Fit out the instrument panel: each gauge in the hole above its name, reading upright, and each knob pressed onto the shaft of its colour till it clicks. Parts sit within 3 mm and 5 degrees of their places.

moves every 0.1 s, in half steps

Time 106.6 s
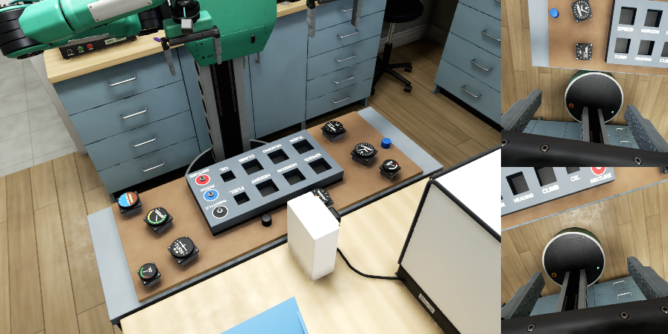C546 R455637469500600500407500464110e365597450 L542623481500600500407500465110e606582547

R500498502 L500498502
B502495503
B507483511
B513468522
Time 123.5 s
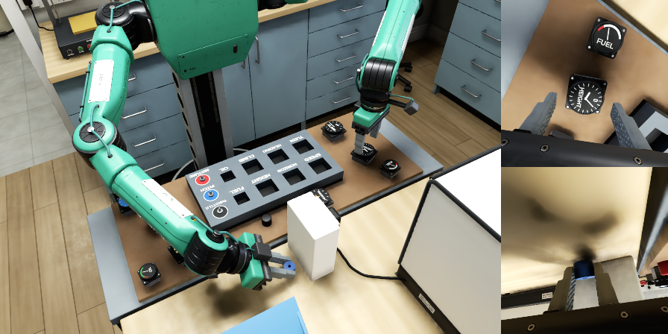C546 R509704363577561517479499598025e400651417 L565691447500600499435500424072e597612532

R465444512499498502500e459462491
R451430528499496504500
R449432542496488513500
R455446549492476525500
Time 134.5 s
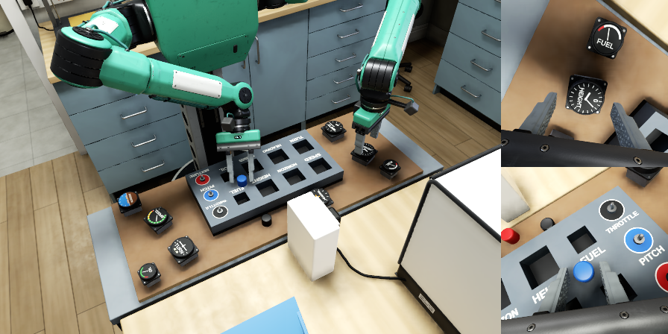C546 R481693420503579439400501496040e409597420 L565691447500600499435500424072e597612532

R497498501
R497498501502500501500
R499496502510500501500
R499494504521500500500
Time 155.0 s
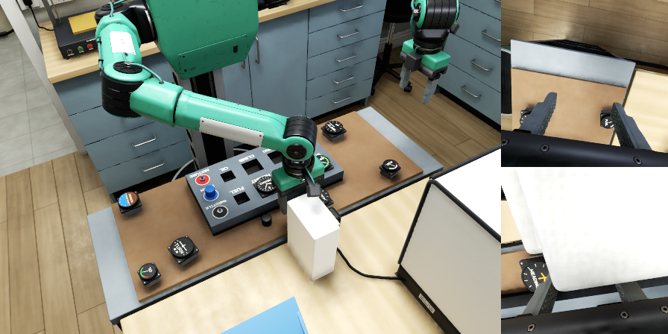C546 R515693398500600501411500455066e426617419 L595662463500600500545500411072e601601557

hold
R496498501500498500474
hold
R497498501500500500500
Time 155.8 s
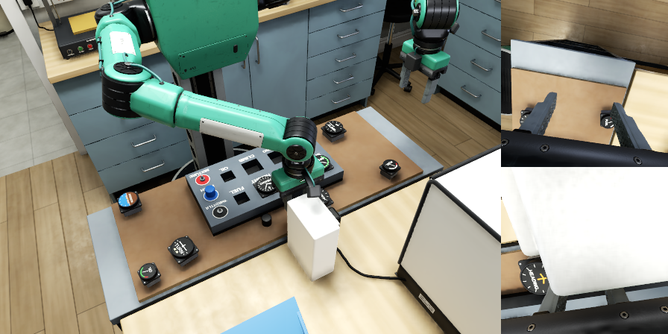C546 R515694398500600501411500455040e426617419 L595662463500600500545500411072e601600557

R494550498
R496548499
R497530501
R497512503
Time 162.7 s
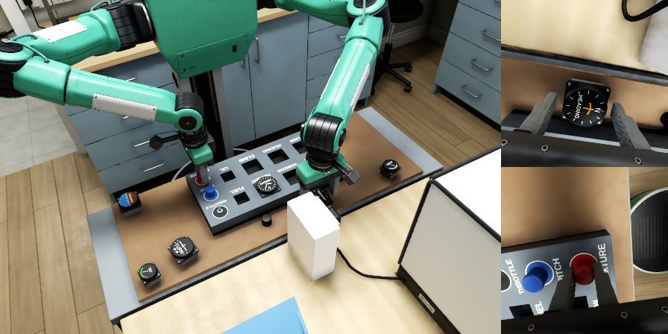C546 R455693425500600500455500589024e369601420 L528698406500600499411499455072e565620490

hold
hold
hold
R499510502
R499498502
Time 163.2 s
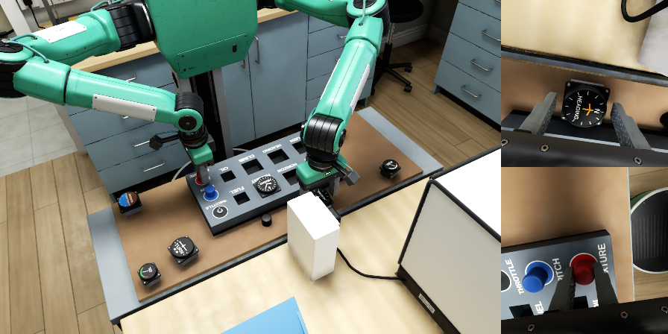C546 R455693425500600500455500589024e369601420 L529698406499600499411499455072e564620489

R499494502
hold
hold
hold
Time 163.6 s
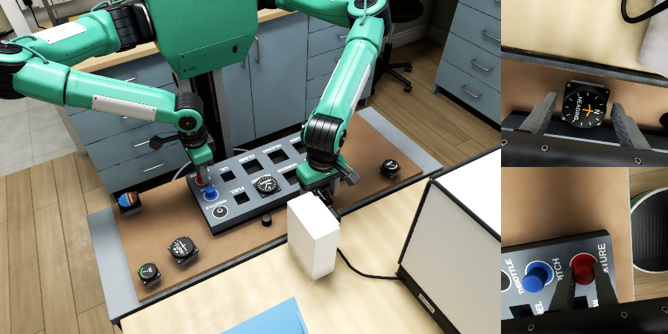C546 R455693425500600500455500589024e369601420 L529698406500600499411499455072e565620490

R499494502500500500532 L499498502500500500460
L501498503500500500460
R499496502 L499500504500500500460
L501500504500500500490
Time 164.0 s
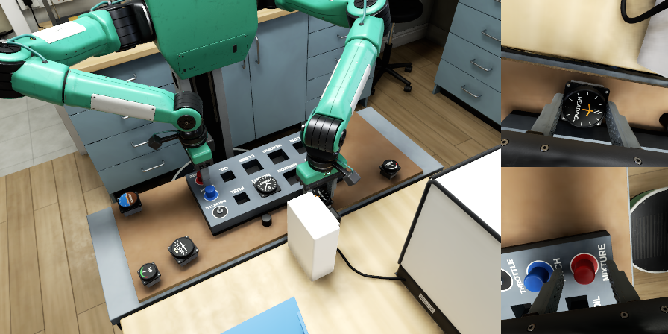C546 R454693425500600500455500589056e368601421 L529698406500600499411499455055e565620490

R499498502 L499496502500500500490
R489484501 L499478502500500500490
R472468495 L499454504
R442468486 L496428511500492500500
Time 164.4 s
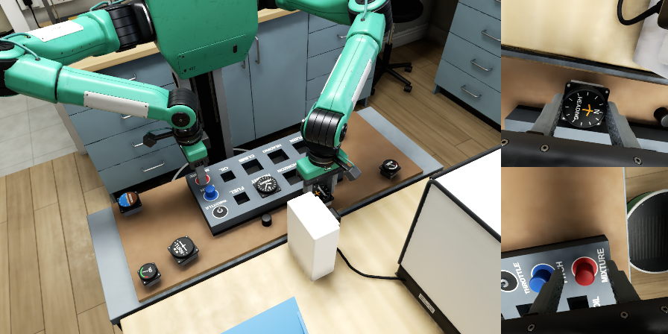C546 R451689424500600500455500589056e365600422 L529692406500600499411499455055e565617490

R414478479 L489416520500480500500
R401488475 L476432536500458500500
R400494472e401542542 L466460554500436500500e511458518
R400500470 L460480565502426501500e512460521
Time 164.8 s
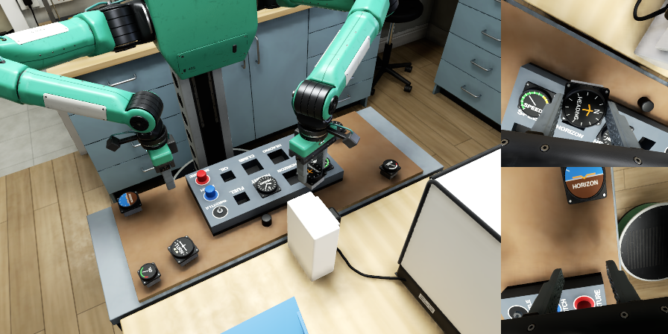C546 R430687418501600500455500589056e344605430 L523680414500600499431499427055e568608494

R402504473 L460486567502424501500
R404508473e420544552 L462492567500422500500
R405514476e429552553 L462498567500422500500
R424516480499502502500 L460504565501422503500
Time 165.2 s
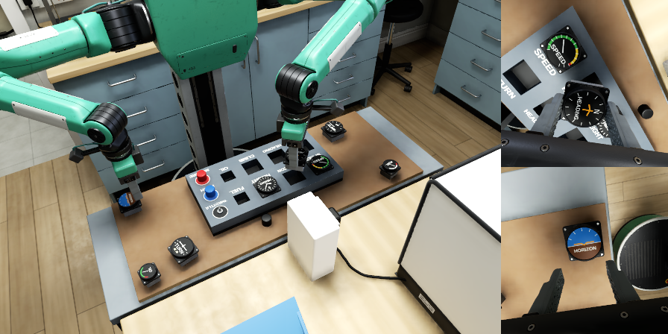C546 R410689412501600500455500589056e325615442 L514679427500600499480499402055e570600498

R450516486 L460512565501422503500
R477510495 L462518566500422500500
L463524564500426500500e491478501
L469526551500442500500
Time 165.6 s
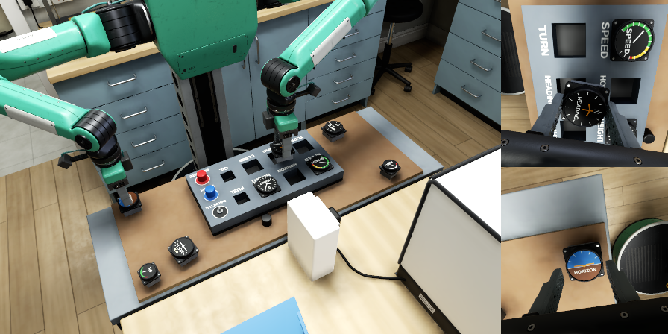C546 R406691410500600500455500589056e321618446 L506684440500600499533499405055e570596500

L478524535500460500500
L490516518500480500500
hold
hold
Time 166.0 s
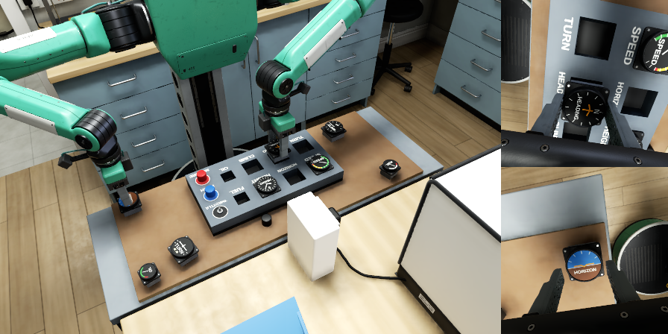C546 R406691410500600500455500589056e321618446 L504687443500600499544499410055e569595500

R501498503
hold
hold
hold
L501498504
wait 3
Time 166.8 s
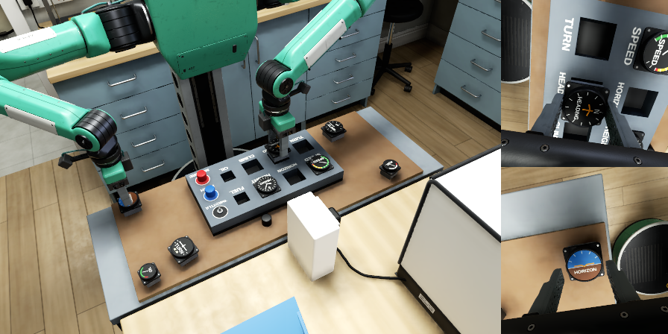C546 R406691410500600500455500589056e321618446 L504687443500600499544499410055e569595500

R501498503500500500516
hold
hold
hold
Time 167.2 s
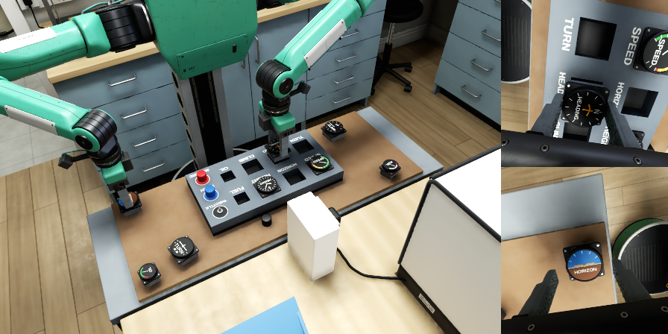C546 R406691410500600500455500589072e321618446 L504687443500600499544499410055e569595500

R501506503 L501498504500498500500
R501522503 L501502504
R501534503 L501510504500498500500
R501534503 L501522503
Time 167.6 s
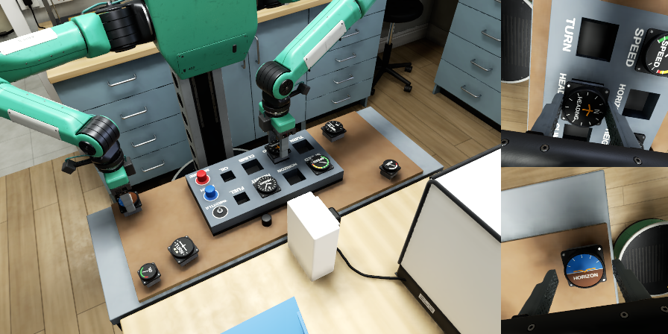C546 R406696410500600500455500589072e322619445 L504688443500600500545500411055e569596500

R501522503 L501530503
R501508503 L501532504
L501522504
hold
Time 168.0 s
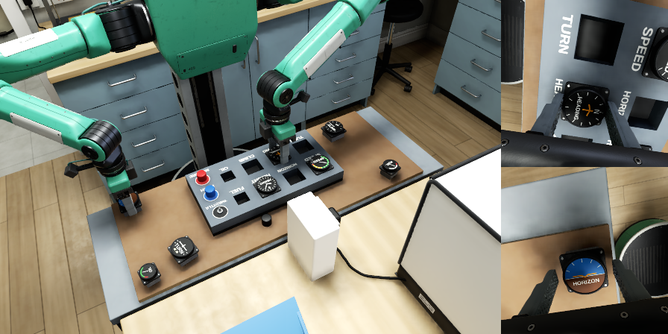C546 R406699410500600500455500589072e322619444 L505694443500600500545499411055e569599498

hold
hold
R499498502500500500460 L499500504502500501511
R499498502500500500460
R501498503500500500460 L501500503
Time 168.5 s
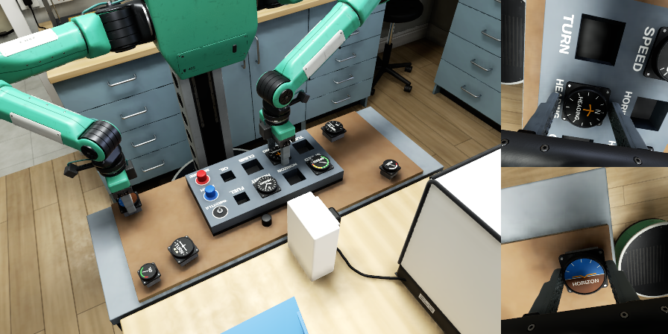C546 R406699410500600501455500589055e322620444 L504694444500600500545500411066e569599498

R501498503500500500490
R505486504500498500490 L504486501
R515466505500496500490 L504462501
R539450508500486500500 L528450498500498500500
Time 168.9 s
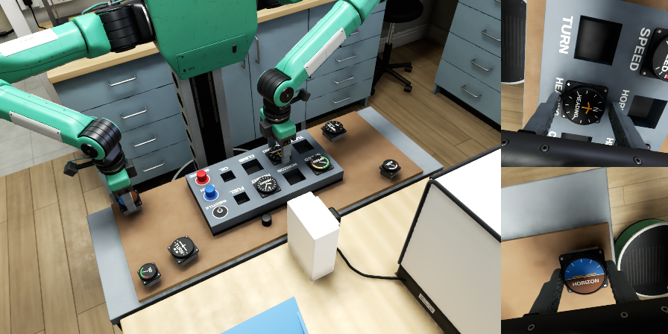C546 R406697410500600501455500589055e323619444 L505693443500600500545500411066e569598499

R574444513500470500500e554464456 L568456492500494500500e532482538
R598446515500460500500e576454440 L601470486499492502500e542492547
R608450516500456500500e587456440 L614480484499492502500
R608454516500456500500e589460445 L614486484500492500500
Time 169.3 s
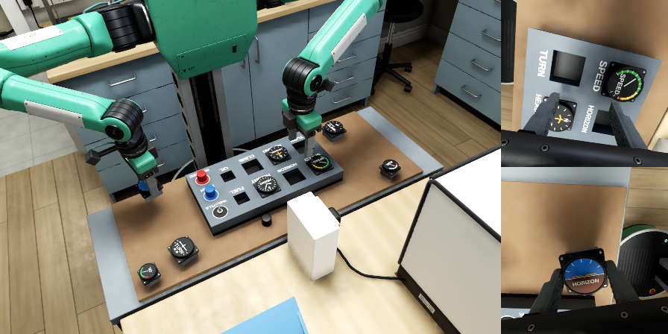C546 R425686413500600501433499574055e336611434 L522684440499600500550500413066e577595508

R605454515498456499500e592466450 L610490485499492497500
R606458517499456497500e596466455 L610494485499490497500
R608466518501454498500e604472458 L610498483500490500500
R612476517500454500500e607478461 L612506483500492500500
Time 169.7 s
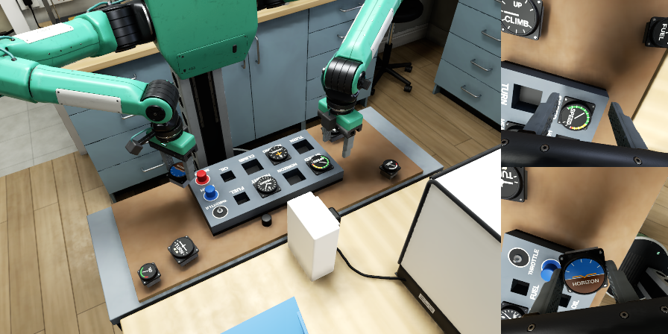C546 R447678416500600501413500549055e356603424 L545683436500600500555500417066e585598516

R613488515500454500500e614488465 L612514485500492500500
R612498517501454498500e614494471 L610518485498492499500
R612502517501452498500 L610520485498492499500
R612504517499452497500 L593520486498492499500
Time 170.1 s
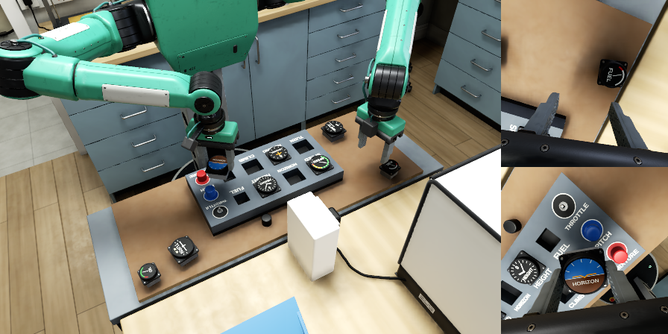C546 R471677419500600501402499517055e379601418 L569687433499600500560500420066e589603520

R612510517498454499500 L568522492
R610512516498454499500 L539516496501498498500
R610514516501454498500e615516501
R608518516501454498500 L500498500
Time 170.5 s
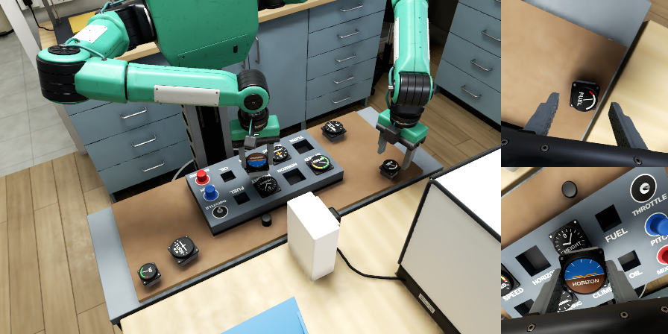C546 R491679422499600501401499488055e403604417 L579691431500600500562500421066e590607520

R606522515499454497500
R590528514498460499500
R562530509498474499500
R530526503501486498500
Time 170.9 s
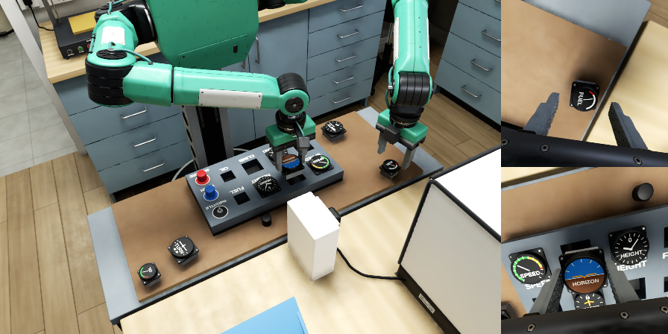C546 R514685425499600500410499457055e422610419 L579691431500600500562500421066e590607520

R508512501501494498500
hold
hold
hold
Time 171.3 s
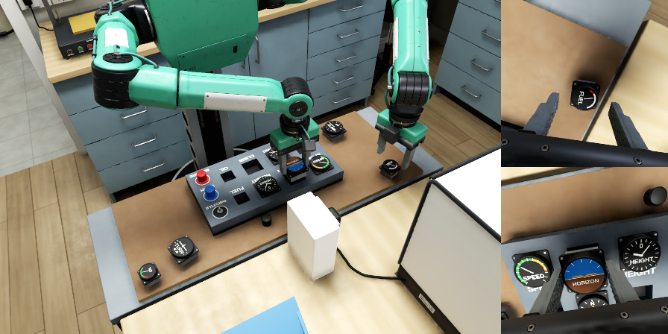C546 R515687425500600501411500455055e423612419 L579690431500600500562500421066e590607520

hold
hold
R494498498 L496498501
L494498500
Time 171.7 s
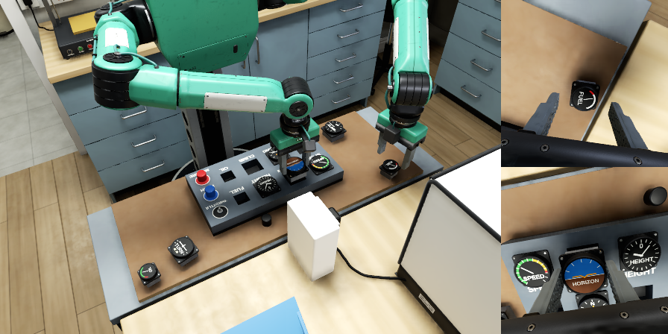C546 R515687425500600501411500455055e423612419 L579690431500600500562500421066e590607520

hold
hold
hold
R497500501
R497506501
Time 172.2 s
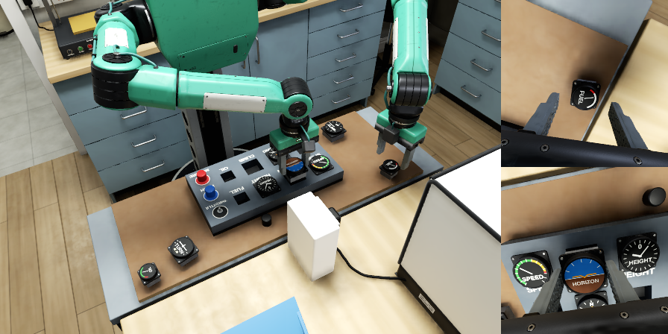C546 R515687425500600501411500455055e423612419 L579691431500600500562500421066e590607520

R497518501
R497528501
R497532501
R497530501
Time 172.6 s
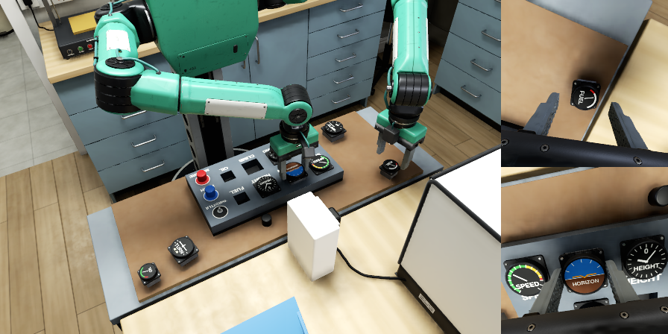C546 R515693425500600501411500455055e424615419 L579691431500600500562500421066e590607520

R497516501
L497496501
hold
hold
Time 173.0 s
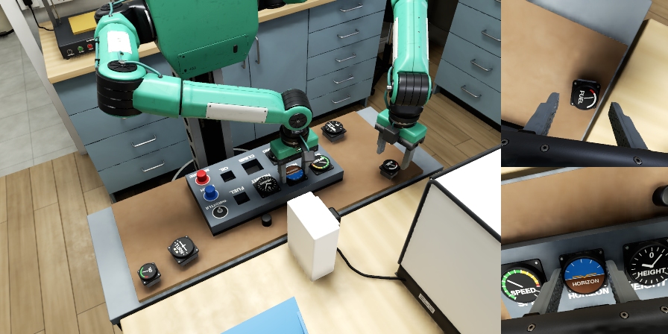C546 R515695425500600501411500455055e424616419 L579690431500600500562500421066e590607520

R497498501500498500511
hold
R497498501500500500500
hold
R497494501
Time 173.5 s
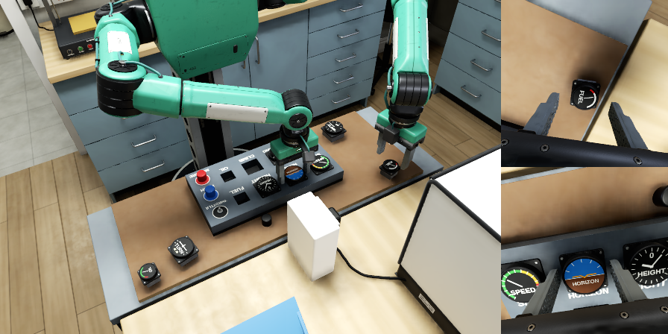C546 R515695425500600501411500454066e424616419 L579690431500600500562500421066e590607520

R497474501
R494450498
R482432477500506500500
R468428454500512500500e465462497
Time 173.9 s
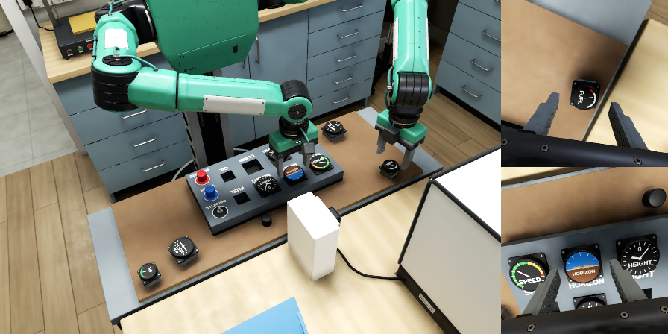C546 R514687423500600501410500456066e422612419 L579690431500600500562500421066e590607520

R453442430500518500500
R441460416500522500500
R435482408500526500500
R439500409500524500500
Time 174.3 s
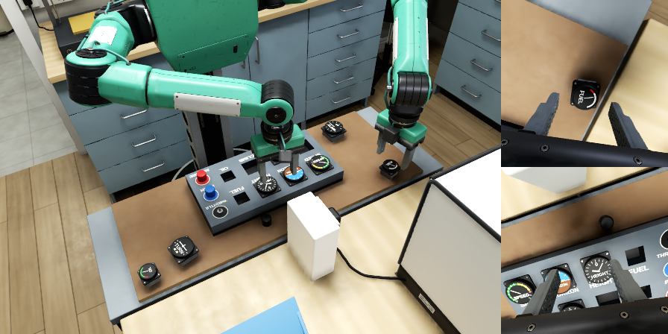C546 R505678409500600501405500467066e411608417 L579690431500600500562500421066e590607520

R453536430500518500500
R468566456498512499500
R485572481
R494556494 L499498502
